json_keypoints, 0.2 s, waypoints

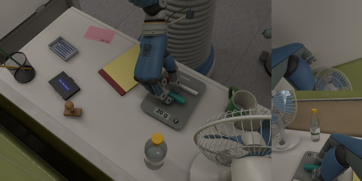R 654 -236 48, 35 40 -85, 71 -70 -4, 7, tips 26 51 198, 29 95 200, 11 72 102, -19 69 91. L 725 69 288, 64 -77 4, -76 -61 23, 154, tips 27 17 196, 37 -167 199, 7 -168 200, -22 -169 194. Camera 1070 -413 826, -50 6 -86, 17 99 -3
{"right": {"points": [613.0, -284.0, 149.5, 644.8, -226.6, 48.1, 664.1, -245.5, 47.0], "thumb": [26.3, 50.7, 198.2], "index": [29.1, 95.3, 200.3], "middle": [11.3, 72.0, 102.1], "ring": [-18.6, 69.1, 90.5]}, "left": {"points": [649.2, 161.1, 283.5, 659.7, 15.4, 308.3, 791.2, 121.6, 268.7], "thumb": [26.5, 17.3, 196.4], "index": [37.1, -167.0, 198.5], "middle": [7.0, -167.6, 199.6], "ring": [-22.0, -168.6, 193.6]}}

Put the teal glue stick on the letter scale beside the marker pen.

{"right": {"points": [615.6, -286.3, 145.7, 650.0, -231.5, 44.1, 664.2, -245.5, 43.4], "thumb": [27.3, 56.5, 196.9], "index": [29.5, 89.1, 198.5], "middle": [11.3, 72.1, 101.8], "ring": [-18.5, 68.2, 90.3]}, "left": {"points": [649.0, 161.0, 283.5, 659.4, 15.4, 308.4, 791.0, 121.5, 268.8], "thumb": [26.4, 17.3, 196.4], "ring": [-22.1, -168.6, 193.6]}}
